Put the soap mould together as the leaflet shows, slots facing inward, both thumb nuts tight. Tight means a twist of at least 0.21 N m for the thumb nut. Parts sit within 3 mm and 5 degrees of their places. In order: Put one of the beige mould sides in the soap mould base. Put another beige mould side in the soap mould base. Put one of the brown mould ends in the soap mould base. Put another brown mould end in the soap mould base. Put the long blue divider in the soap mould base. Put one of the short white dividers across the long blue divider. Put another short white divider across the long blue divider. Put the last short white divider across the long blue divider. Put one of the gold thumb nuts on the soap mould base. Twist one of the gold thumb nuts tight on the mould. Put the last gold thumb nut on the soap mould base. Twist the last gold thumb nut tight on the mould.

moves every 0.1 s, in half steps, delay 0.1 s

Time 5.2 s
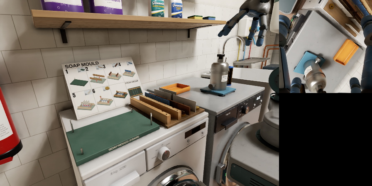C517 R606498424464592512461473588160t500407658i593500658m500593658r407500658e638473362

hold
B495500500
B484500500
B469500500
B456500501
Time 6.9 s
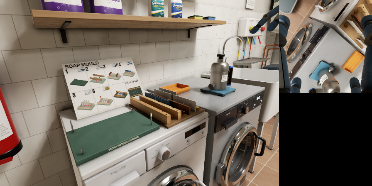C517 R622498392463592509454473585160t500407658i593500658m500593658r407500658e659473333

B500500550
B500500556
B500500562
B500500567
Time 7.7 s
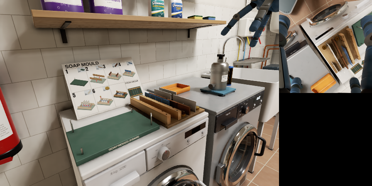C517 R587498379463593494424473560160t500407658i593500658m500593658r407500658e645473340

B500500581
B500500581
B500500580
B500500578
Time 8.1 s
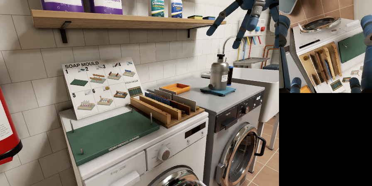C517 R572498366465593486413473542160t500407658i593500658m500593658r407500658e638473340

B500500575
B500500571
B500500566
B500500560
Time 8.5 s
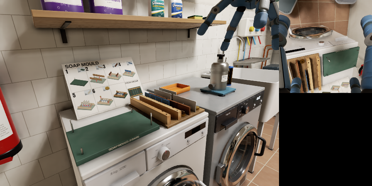C517 R558498348470593477405473519160t500407658i593500658m500593658r407500658e627473339

B500500554
B500500548
B500500541
R502500502 B500500533
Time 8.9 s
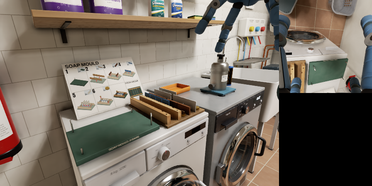C517 R552498336473593473404473505160t500407658i593500658m500593658r407500658e622473337

B500500524
B500500516
hold
B501500499
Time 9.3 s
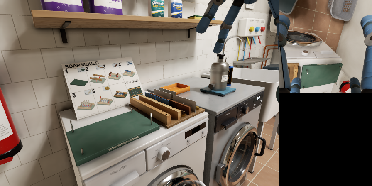C517 R550499331475593472404473499160t500407658i593500658m500593658r407500658e620473337

B503500490
B506500480
B509499471
R500500502 B512499464
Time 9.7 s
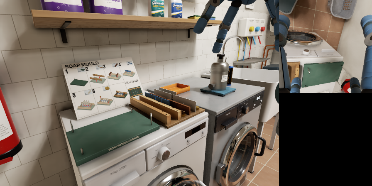C517 R550498334474593473404473503160t500407658i593500658m500593658r407500658e620473337

B514499457
B516499451
B519499444
B521498438
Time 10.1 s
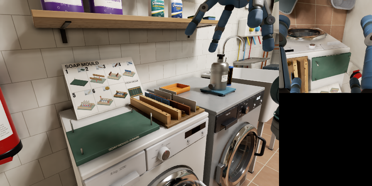C517 R549498345470592477405473517160t500407658i593500658m500593658r407500658e618473337

B522498433
B523498430
B525498427
B526498423
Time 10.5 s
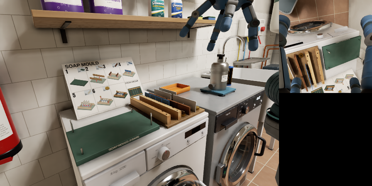C517 R550498362466592484411473537160t500407658i593500658m500593658r407500658e616473339

R500500502 B526498422
B526498421
B526498421
B526498422
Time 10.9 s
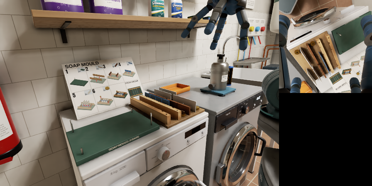C517 R557498382463592494424473560160t500407658i593500658m500593658r407500658e614473342

B526498424
B524498427
B523498431
B521498436
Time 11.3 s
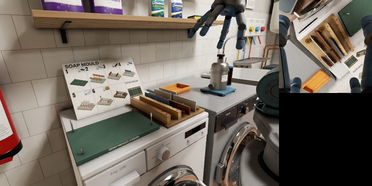C517 R565498395462593501438474574160t500407658i593500658m500593658r407500658e613473344

B519498441
B518498448
B516499454
R498500500 B513499462
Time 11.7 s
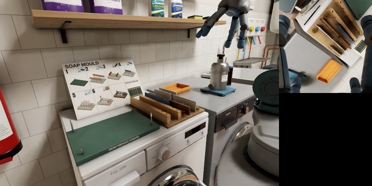C517 R574498405463592508452473584160t500407658i593500658m500593658r407500658e612473347

B510499469
B507499476
R498500500 B504499484
hold
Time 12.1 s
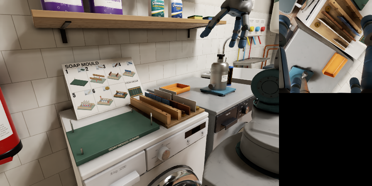C517 R579498410464592511460473588160t500407658i593500658m500593658r407500658e612473348

hold
hold
R498500500t500511500i490500500m500490500r510500500 B500500500
R494500500500498498500t500512500i488500500m500488500r512500500
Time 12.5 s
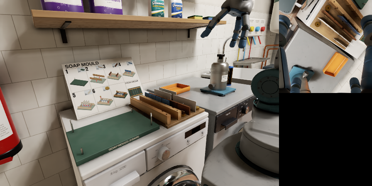C517 R579498410464592511460473588160t500407658i593500658m500593658r407500658e612473348

R488500501500496496500t500511500i489500500m500489500r511500500
R484500503500496494500t500510499i490500499m500490499r510500499
R480500503500494492500t500511500i489500500m500489500r511500500
R476500503502492492500t500511500i489500500m500489500r511500500
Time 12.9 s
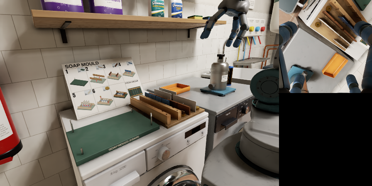C517 R576499410468594510456476586133t500425658i577500658m500577658r423500658e612473350

R472500502501492490500t500512500i489500500m500489500r511500500
R468502502499490490500t500511500i489500500m500489500r511500500
R462506504499488488500t500511500i489500500m500489500r511500500
R460510504499488488500t500512500i489500500m500489500r511500500
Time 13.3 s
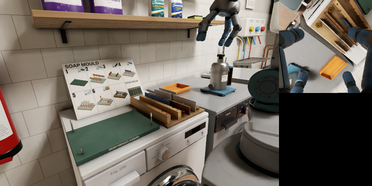C517 R570499411474596508449479583109t500437658i566500658m500566658r434500658e612473352

R458514505499486488500t500512500i489500500m500489500r511500500
R454518505499486488500t500512500i489500500m500489500r511500500
R452522505499486488500t500512500i488500500m500488500r512500500
R450522505499484488500t500512500i488500500m500488500r512500500
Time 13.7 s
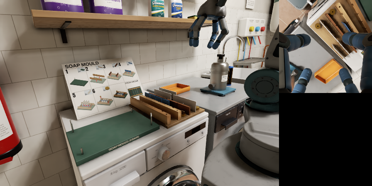C517 R561503412483598505439486578082t500452658i553500658m500553658r447500658e608472356

R448526505499484488500t500513500i487500500m500487500r513500500
R446528507497484490500t500511500i487500500m500487500r513500500
R446530505497482490500t500506500i487500500m500487500r513500500
R446532505499482490500t500504498i494500498m500494498r506500498
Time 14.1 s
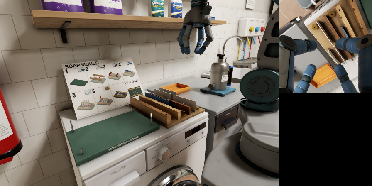C517 R550509413492600502429493570053t500466658i538500658m500538658r462500658e602471363

R444534505500482492500t500512496i483500494m500483494r517500494
R444536505498482494500t500504499i494500498m500494498r506500498
R444538507498482494500t500507498i488500496m500488496r512500496
R444538505498482496500t500494502i505500503m500505503r495500503
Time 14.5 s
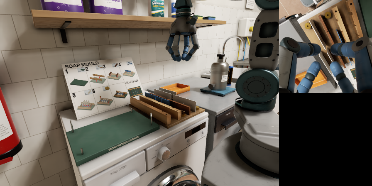C517 R537517415499600500419499558032t500474655i526500655m500526655r474500655e591471370

R446538505500482498500i506500503m500506503r494500503
R446538505500482500500
R448540507500482502500
R450540505500482502500
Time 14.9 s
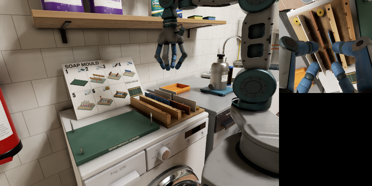C517 R525526416500600500411500546043t500469657i531500657m500531657r469500657e583471375

R452538505500484502500
R452538505500486500500
R454538505500486500500
R458536505502486502500
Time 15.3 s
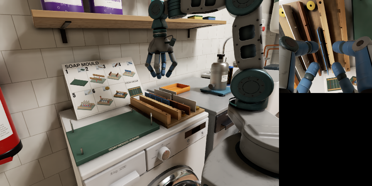C517 R515534417501600499407501536043t500469657i531500657m500531657r469500657e575472379

R462534504502486502500
R464534504500488500500
R466532504500490500500
R472530504500490502500
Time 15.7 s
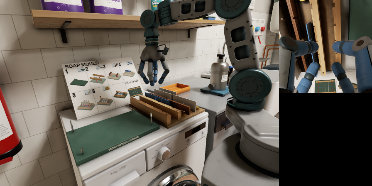C517 R507542418501600500404501527043t500469657i531500657m500531657r469500657e569473382

R476528501500492502500
R478526501500494500500
R484522501500494500500
R490518503
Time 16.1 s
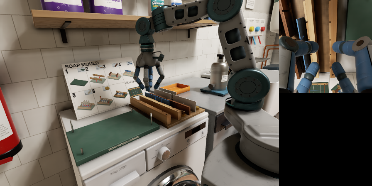C517 R502547418500600500402500522043t500469657i531500657m500531657r469500657e565475383

R494516502500498502500
R496512500
R500508500
R500504500
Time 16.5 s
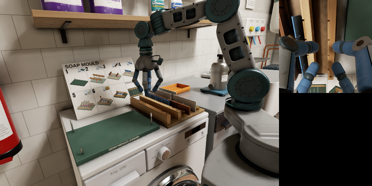C517 R501550419500600500402500521043t500469657i531500657m500531657r469500657e564475384

R500504500
hold
hold
hold
R498502496
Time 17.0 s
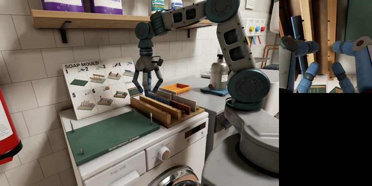C517 R501551419500600500402500521043t500469657i531500657m500531657r469500657e564475384

R495504490500498498500
R493506486
R493510484500498500500
R495516484
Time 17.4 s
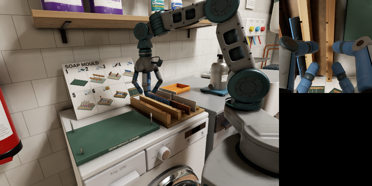C517 R500552417500600500402500520043t500469657i531500657m500531657r469500657e563475383

R495522486
R496532492
R498542498
R502546500
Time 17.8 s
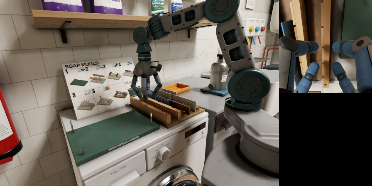C517 R499556414500600500402500519043t500469657i531500657m500531657r469500657e562475383

R502544500
R500538500
R500530500
R500520500
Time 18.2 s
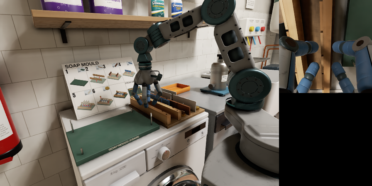C517 R499567414500600500402500520043t500469657i531500657m500531657r469500657e560477384

R500512500
hold
hold
hold
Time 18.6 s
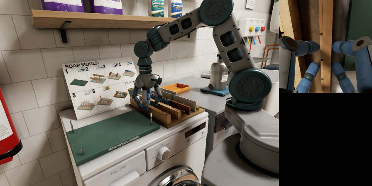C517 R499569414500600500402500520043t500469657i531500657m500531657r469500657e559477385

Rt500504500i495500500m500495500r505500500
hold
Rt500504500i495500500m500495500r505500500
Rt500504500i495500500m500495500r505500500
Rt500504500i495500500m500495500r505500500
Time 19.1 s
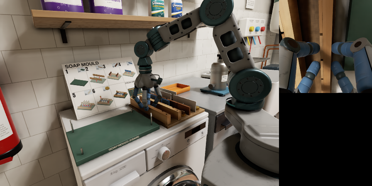C517 R499569414500600500402500520036t500473657i527500658m500527658r473500657e560477385

Rt500504501i499500500m500499500r501500500
Rt500508496i485500493m500485493r515500493
Rt500517490i470500483m500470483r529500483
Rt500521487i464500478m500464478r534500479
Rt500516492i472500484m500472484r527500485
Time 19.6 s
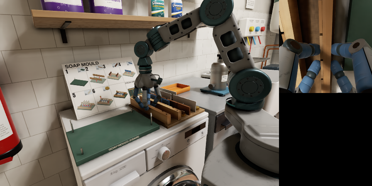C517 R499569414500600500402500520028t500477656i524500657m500524657r477500657e559477385

R500494500
R500484500
R500468500
R500452500
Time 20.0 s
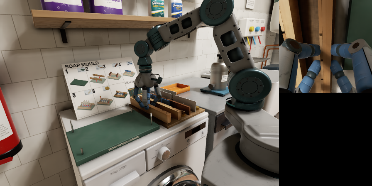C517 R499568414500600500402500520027t500477656i523500657m500523657r477500656e560477384

R498442498t500516492i471500483m500471483r528500484
R496438498500504500500t500519490i468500480m500467480r532500481
R486442495500512500500t500521488i464500476m500464476r535500477
R475452487500524500500t500522488i463500475m500462475r536500476
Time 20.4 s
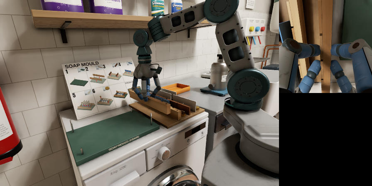C517 R499555414500600500402500522027t500477656i523500657m500523657r477500656e562475382

R465466482500534498500
R455482479500544498500t500522488e466510502
R444494475500554500500
R440500474500560500500
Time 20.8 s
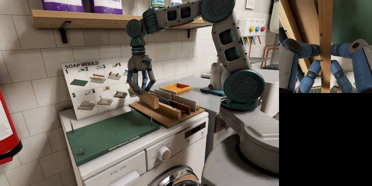C517 R490548410500600500412500548026t500477656i523500657m500523657r478500656e555476382

R434500470500564500500
R430500468500568502500
R430498468502568502500
R430500468500568500500
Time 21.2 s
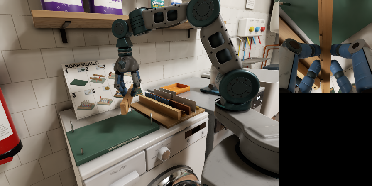C517 R476549404500600500446500584026t500477656i523500657m500523657r478500656e543478381

R432500468500566500500
R436500472500562502500
R444500473500556502500
R450502477500550500500
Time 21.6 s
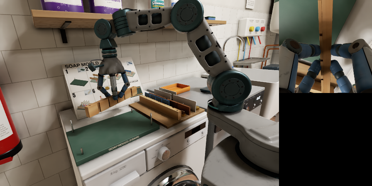C517 R463549398500600500485500599026t500477656i523500657m500523657r478500656e533481380

R459506482502540500500
R471512486502528502500
R483512491500518502500
R494512496
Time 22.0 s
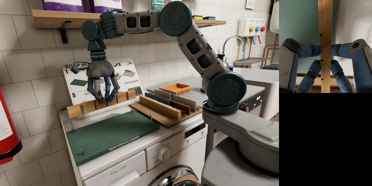C517 R454551393500600500518500598026t500477656i523500657m500523657r478500656e524483378

R498508498
hold
hold
hold
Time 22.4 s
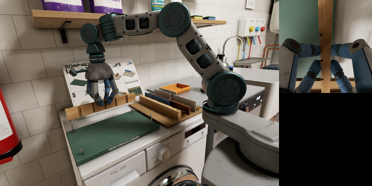C517 R453552393500600500519500598026t500477656i523500657m500523657r478500656e524484378

R498500500502500500500
R496504500504502502500
R496514500e500506498
R500522502e500510504
